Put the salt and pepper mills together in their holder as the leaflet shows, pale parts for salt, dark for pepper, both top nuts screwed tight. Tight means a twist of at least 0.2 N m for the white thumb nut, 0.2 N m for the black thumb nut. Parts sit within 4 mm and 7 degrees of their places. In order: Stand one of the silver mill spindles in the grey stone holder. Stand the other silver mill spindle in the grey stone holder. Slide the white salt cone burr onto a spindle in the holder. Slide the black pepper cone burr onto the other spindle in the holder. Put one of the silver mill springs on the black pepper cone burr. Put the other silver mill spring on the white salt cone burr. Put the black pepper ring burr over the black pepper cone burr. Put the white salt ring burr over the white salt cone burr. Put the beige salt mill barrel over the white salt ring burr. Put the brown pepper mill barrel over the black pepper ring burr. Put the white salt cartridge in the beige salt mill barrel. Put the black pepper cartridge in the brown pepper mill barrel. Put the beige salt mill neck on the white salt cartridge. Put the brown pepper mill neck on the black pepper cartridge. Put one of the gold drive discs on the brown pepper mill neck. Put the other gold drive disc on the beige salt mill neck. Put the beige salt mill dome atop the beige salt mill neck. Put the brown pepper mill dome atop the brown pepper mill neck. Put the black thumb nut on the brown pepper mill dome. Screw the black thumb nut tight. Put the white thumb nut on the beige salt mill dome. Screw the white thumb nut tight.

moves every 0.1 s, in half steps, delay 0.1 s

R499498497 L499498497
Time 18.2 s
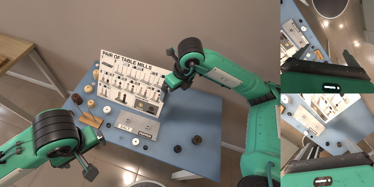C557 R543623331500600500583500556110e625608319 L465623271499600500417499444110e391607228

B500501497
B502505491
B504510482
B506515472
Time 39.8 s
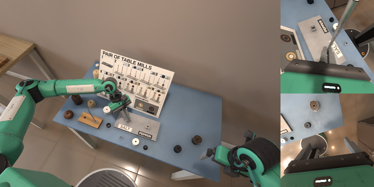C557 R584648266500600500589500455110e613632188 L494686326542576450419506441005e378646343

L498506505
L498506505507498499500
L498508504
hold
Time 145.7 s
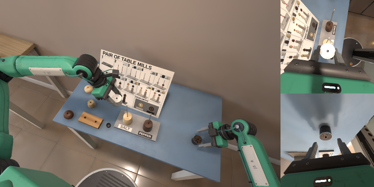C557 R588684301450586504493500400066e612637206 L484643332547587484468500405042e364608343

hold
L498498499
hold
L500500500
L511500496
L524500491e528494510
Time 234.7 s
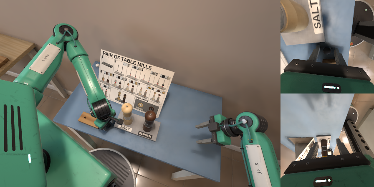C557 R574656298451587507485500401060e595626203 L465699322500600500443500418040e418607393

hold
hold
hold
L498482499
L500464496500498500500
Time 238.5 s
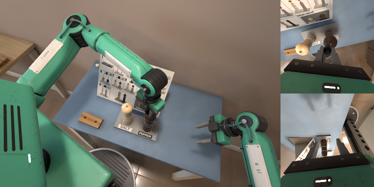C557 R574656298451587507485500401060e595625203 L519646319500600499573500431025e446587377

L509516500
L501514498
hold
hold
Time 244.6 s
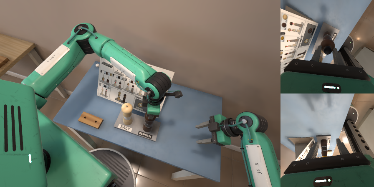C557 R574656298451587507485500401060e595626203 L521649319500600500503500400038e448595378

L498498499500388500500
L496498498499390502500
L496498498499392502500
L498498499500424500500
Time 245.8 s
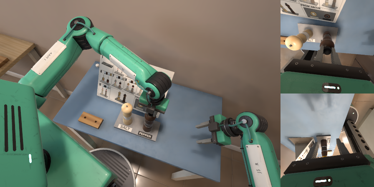C557 R574656298451587507485500401060e595626203 L521649319500600500592500461025e447588377

L497498501501578498500
L496498498501604498500
L496498498501612498500
L498498499499612497500
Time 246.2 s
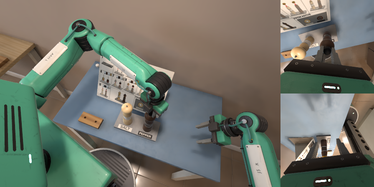C557 R574656298451587507485500401060e595626203 L521649319499600500557500418025e448593378

L497498501499612497500e503520503
L497498501499612497500
L496498498499614497500
L496498498499612497500
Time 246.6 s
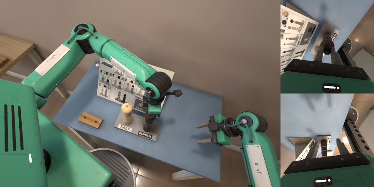C557 R574656298451587507485500401060e595626203 L521649319499600500490500401025e448596379

L498498499499612497500
L498498499499612497500
L498498499499612497500
L496498500501612498500
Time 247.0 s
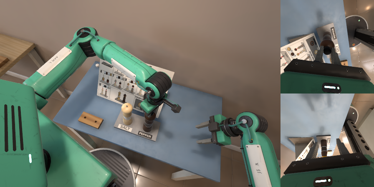C557 R574656298451587507485500401060e595626203 L521649319500600500421499439025e449601379

L496498500501614498500
L498498499501614498500
L498498499501612498500
L498500499499612497500
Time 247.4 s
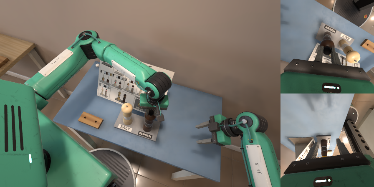C557 R574656298451587507485500401060e595626203 L521649319500600500401500515025e450604379

L497500501499612497500
L497500501499612497500
L498498499501612498500
L498500499501614498500
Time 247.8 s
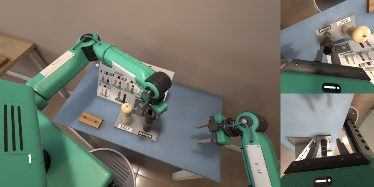C557 R574656298451587507485500401060e595626203 L521650319499600500442500582025e450608379

L498500499499614497500
L496500500499612497500
L496500500499610497500
L496500498501576498500
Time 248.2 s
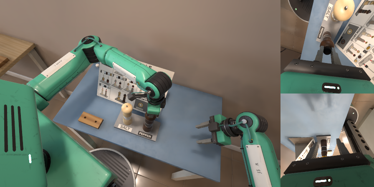C557 R574656298451587507485500401060e595626203 L521650319500600500520500598025e451610379

L498500499500532500500
hold
hold
L496498498501500498515
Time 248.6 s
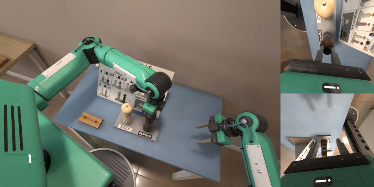C557 R574656298451587507485500401060e595626203 L521650319499600500551500586025e451611379

L496498498501500498514
hold
hold
L497498501500498500500
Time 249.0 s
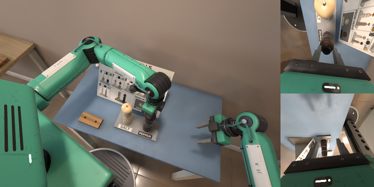C557 R574656298451587507485500401060e595626203 L521650319500600500552500586039e451611379

L497500501499464502500
L496500498499420502500
L496498498500394500500
L496496498500390500500e498480499
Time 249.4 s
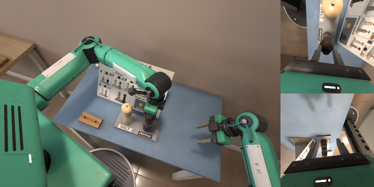C557 R574656298451587507485500401060e595626203 L521650319499600500527500596039e451611379

L498498499499388502500
L498498499499386502500
L498498499499388502500
L496498500500388500500
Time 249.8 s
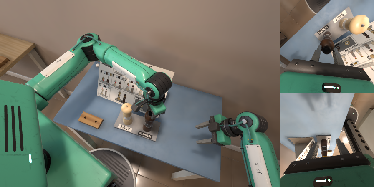C557 R574656298451587507485500401060e595626203 L521650319500600500440500580039e450606379

L496498500500388500500
L496498498500388500500
L498498499499388502500
L498498499499388502500
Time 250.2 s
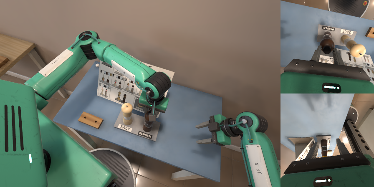C557 R574656298451587507485500401060e595626203 L521650319500600500403500522039e449604379

L498498499499388502500
L496498498500388500500
L496498498500388500500
L496498498499388502500
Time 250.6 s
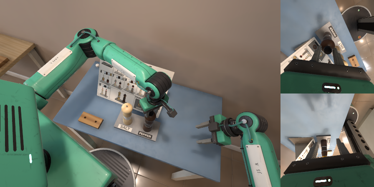C557 R574656298451587507485500401060e595626203 L521650319500600500417500445039e449601379

L498498499499388502500
L498498499499388502500
L496498498501388503500
L496498498501388503500
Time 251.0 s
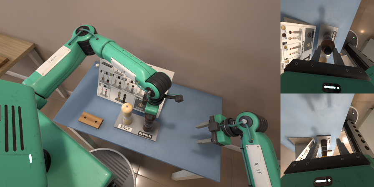C557 R574656298451587507485500401060e595626203 L521650319500600500493500400039e448596379

L496498498500388500500
L498498499500388500500
L497498501499388502500
L498498499499390502500
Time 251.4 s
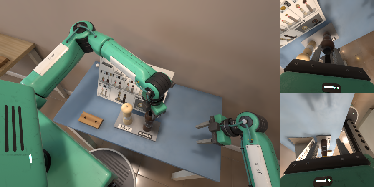C557 R574656298451587507485500401060e595626203 L521650319500600500567500425039e448591378

L496498498500424500500
L496498498502468501500
hold
L498498499500500500471
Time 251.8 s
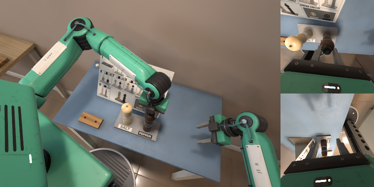C557 R574656298451587507485500401060e595626203 L521650319500600500592500461039e447589377

hold
hold
L496498500
L496498500500504500500
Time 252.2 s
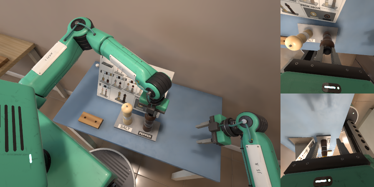C557 R574656298451587507485500401060e595626203 L521650319500600500592500461025e447589377

L496498500500536500500
L497498501501578498500e503514503
L497498501501606498500
L498498499501612498500
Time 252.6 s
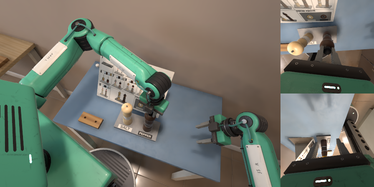C557 R574656298451587507485500401060e595626203 L521650319500600500579500438025e447590378

L496498498501612498500
L498498499501612498500
L497498501499612497500
L497498501499612497500
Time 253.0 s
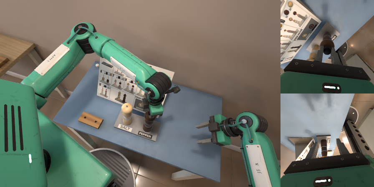C557 R574656298451587507485500401060e595625203 L521650319500600500510500400025e448595378

L496498500501612498500
L496498498501612498500
L498498499501612498500
L498498499499614497500
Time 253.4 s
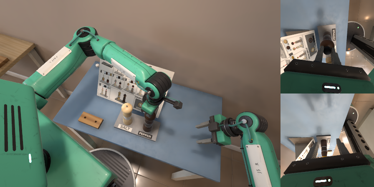C557 R574656298451587507485500401060e595625203 L521650319499600500428500431024e449601379

L497498501499614497500
L498500499499612497500
L498500499501612498500
L498500499501612498500
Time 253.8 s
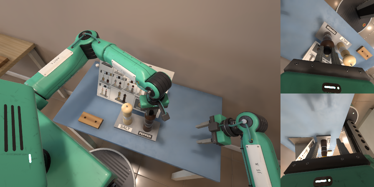C557 R574656298451587507485500401060e595625203 L521650319499600500400499495024e450604379

L496500498499612497500
L496500500499614497500
L496500500499614497500
L498500499499612497500
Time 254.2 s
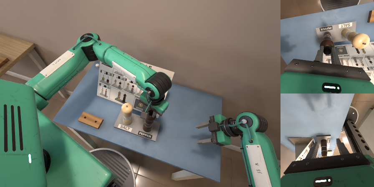C557 R574656298451587507485500401060e595625203 L521650319499600500428499569024e450607379

L498500499501612498500
L498500499501612498500
L498500499499612497500
L498500499499610497500
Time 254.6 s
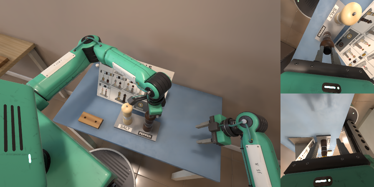C557 R574656298451587507485500401060e595625203 L521650319500600500500500600024e451610379

L496500500501576498500
L496500498500534500500
hold
hold
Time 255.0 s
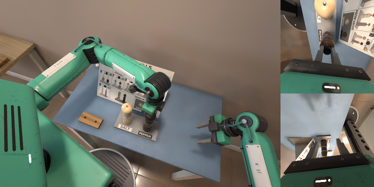C557 R574656298451587507485500401060e595625203 L521650319500600500552500586024e451611379

hold
L497500501500500500515
L497500501500500500514
hold
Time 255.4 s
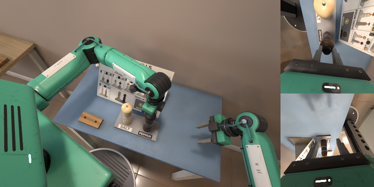C557 R574656298451587507485500401060e595625203 L521650319500600500552500585039e451611379

hold
L496496498500496500500
L496496498500464500500
L496498498500420500500
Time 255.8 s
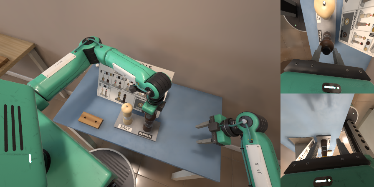C557 R574656298451587507485500401060e595625203 L521650319500600500549500587038e451611379

L498500499499394502500
L498498499499388502500
L498498499499388502500e498480499
L496498500500388500500
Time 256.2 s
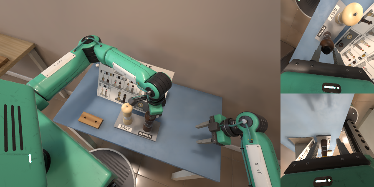C557 R574656298451587507485500401060e595625203 L521650319500600500477500597038e451610379

L496498500500388500500
L496496498499388502500
L498498499499388502500
L498498499499388502500
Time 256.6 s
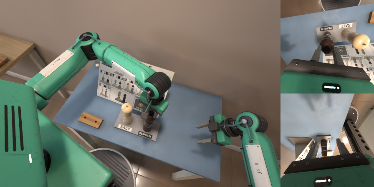C557 R574656298451587507485500401060e595626203 L521650319500600500414500551038e450606379

L496498498500386500500
L496498498500388500500
L496498498499388502500
L498498499499388502500
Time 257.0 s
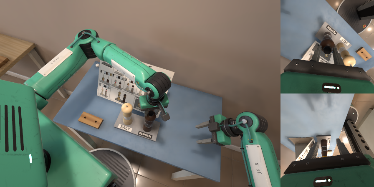C557 R574656298451587507485500401060e595626203 L521650319500600500404500473038e449603379

L498498499501388503500
L498498499502388501500
L496498498500388500500
L496498498500388500500
